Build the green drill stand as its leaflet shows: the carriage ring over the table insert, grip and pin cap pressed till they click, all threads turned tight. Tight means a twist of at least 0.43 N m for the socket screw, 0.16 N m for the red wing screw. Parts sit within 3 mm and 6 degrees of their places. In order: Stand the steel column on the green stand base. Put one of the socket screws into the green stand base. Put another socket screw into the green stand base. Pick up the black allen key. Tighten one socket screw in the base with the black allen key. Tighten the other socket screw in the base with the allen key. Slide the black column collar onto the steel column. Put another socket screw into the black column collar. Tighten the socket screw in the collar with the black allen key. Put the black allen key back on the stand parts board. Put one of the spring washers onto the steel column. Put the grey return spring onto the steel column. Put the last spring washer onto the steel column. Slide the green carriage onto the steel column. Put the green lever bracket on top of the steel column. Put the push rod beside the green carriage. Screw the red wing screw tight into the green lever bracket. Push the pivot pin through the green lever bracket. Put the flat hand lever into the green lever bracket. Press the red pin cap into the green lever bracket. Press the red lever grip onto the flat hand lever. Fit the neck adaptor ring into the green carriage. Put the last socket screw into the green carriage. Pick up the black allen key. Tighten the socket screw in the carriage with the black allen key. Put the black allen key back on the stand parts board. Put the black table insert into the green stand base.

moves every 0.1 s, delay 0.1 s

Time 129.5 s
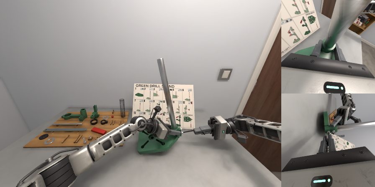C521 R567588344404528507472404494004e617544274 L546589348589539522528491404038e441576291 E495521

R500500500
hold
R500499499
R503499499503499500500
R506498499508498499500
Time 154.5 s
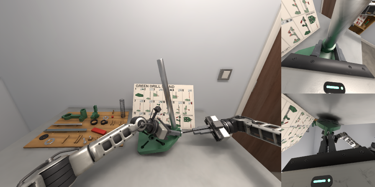C521 R567590346404527506501523403004e616550275 L546589348589539522528491404038e441576291 E495521

R500499498461512502500
R500500498461512502500
R500500498461511502500e500493501
R499499498461511502500
R499498498461512502500
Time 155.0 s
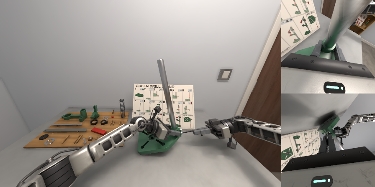C521 R567590345404528506483459411004e616548274 L546589348589539522528491404038e441577291 E495521

R499498498461512503500
R499498498461511503500
R499498498460511503500
R499498499460511503500
R499498499463511502500
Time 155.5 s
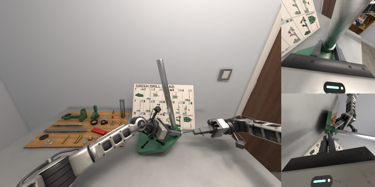C521 R566589344404527506472410467004e617546274 L546589348589539522528491404038e441577291 E495521

R499498500477507501500
hold
hold
hold
R503499499503499500500
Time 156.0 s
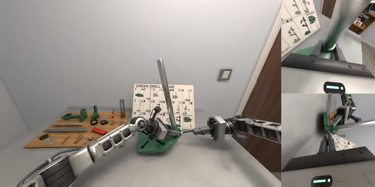C521 R566589344404528506472404495004e617545274 L546589348589539522528491404038e441577291 E495521

R506498499508498500500
R506499500521495499500
R502501500533491498500e500501499
R500502500538489497500
R500501500539489497500
